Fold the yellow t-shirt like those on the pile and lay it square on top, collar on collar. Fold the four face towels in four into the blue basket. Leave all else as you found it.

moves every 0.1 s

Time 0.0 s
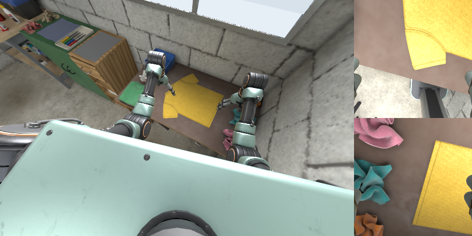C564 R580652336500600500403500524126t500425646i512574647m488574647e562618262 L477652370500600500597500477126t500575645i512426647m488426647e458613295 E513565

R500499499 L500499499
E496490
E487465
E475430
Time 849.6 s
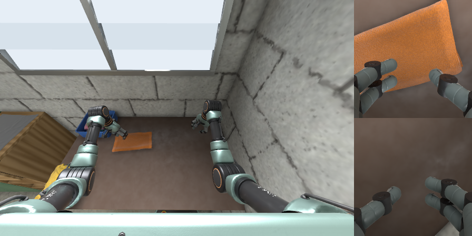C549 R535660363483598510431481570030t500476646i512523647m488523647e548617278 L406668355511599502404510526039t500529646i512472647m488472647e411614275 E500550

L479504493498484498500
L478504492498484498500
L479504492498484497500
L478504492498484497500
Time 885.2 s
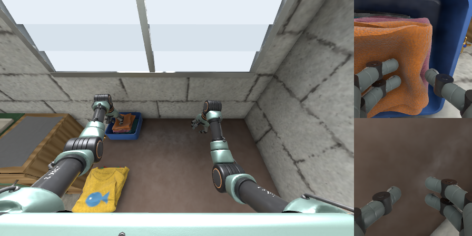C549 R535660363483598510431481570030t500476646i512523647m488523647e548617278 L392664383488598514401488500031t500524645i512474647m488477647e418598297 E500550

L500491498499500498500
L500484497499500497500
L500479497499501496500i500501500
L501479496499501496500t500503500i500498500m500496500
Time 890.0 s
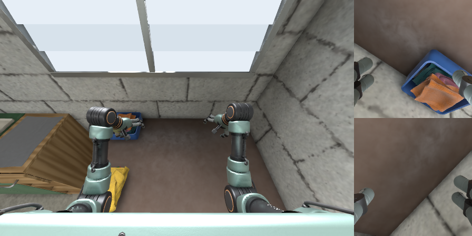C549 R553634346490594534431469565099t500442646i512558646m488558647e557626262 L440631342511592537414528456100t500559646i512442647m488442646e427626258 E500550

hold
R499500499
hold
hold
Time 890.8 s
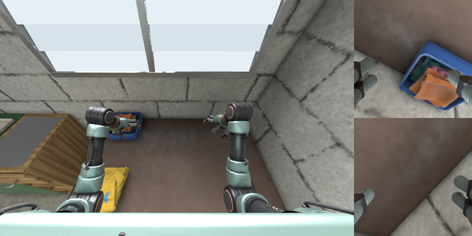C549 R552634346490593534431469565099t500442646i512558646m488558647e557626262 L432636347508592537408521466089t500553646i512446647m488447646e420624258 E500550

L474514514502511507500i500504500
L475514513502510507500
L475514513502510507500m500503500
L475513513502511507500t500492500i500507500m500508500
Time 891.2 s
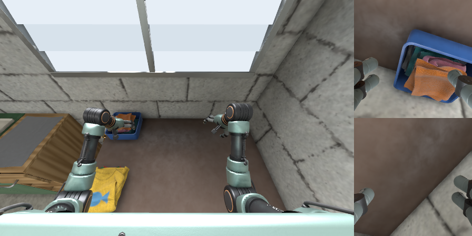C549 R552634346490593534431469565099t500442646i512558646m488558647e557626262 L421643353504592539403512481086t500553646i512449647m488450646e411622258 E500550

L474514514502511507500t500499500i500501500m500502500
L474514514502510507500m500498500
L474514514501510508500m500496500
R501499499 L476513512501510507500
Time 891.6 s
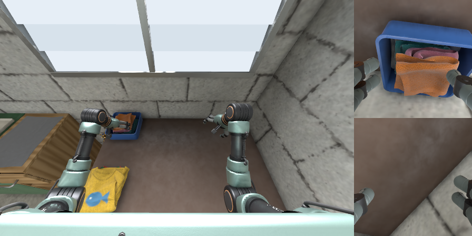C549 R552634346490594534431469565099t500442646i512558646m488558647e557626262 L410649360501592540400502497084t500551646i512450647m488450646e406619260 E500550

L486507507501506504500
L495502502501502502500
hold
hold
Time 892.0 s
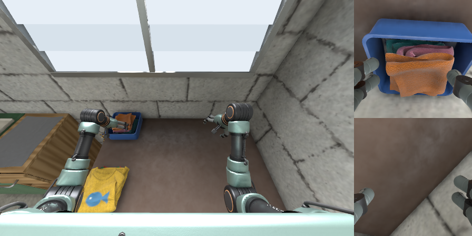C549 R552634346490594534431469565099t500442646i512558646m488558647e557626262 L408651361500591540400500501084t500552646i512450647m488450646e405618260 E500550

hold
hold
B500504500
B500516500
B499533500
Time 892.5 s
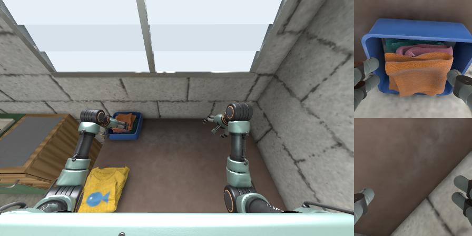C549 R552634346489593534431468565099t500442646i512558646m488558647e555626262 L407650361499591541400499500084t500552646i512450647m488450646e403618260 E500550

B499546499
B499552499
B499550499
B499539500
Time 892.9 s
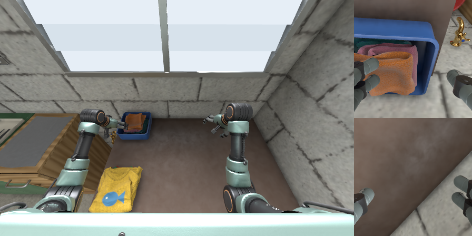C549 R553634346490594534431469565099t500442646i512558646m488558647e559626262 L408651361500591540400500500085t500552646i512450647m488450646e407618260 E500550

B499522500
hold
hold
hold
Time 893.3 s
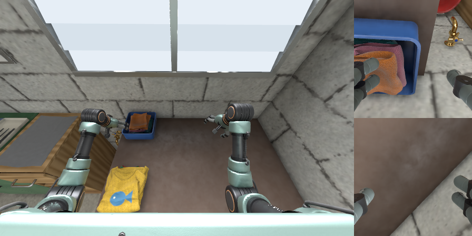C549 R553634346490594534431469565099t500442646i512558646m488558647e559626262 L409650361500591541400500500085t500552646i512450647m488450646e406618261 E500550

hold
hold
hold
hold
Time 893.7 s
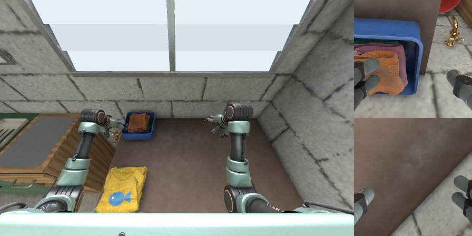C549 R553634346490594534431469565099t500442646i512558646m488558647e558626262 L408651361500591540400500500085t500552646i512450647m488450646e406618260 E500550

hold
hold
hold
L503500505498500499500t500494500i500503500m500505500
